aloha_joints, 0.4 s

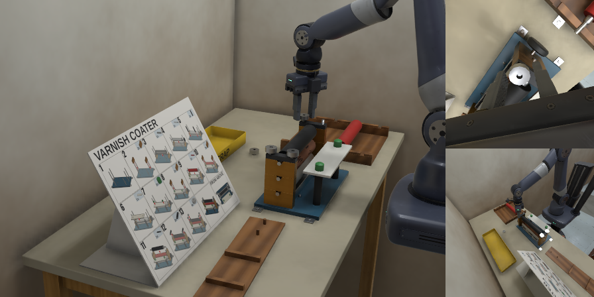R joints 17 26 92 0 62 -161, 459 -123 163, 1 1 -100, -59 -81 -1, 40. Torso joints 475. Base. Camera 14 1480 705, 37 -85 -37, -92 -40 2
[0.303, 0.450, 1.599, 0.009, 1.087, -2.816, 0.36, 0.475, 0.000, 0.000, 0.000]

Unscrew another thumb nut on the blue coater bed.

[0.301, 0.450, 1.600, 0.005, 1.086, -1.880, 0.36, 0.475, 0.000, 0.000, 0.000]
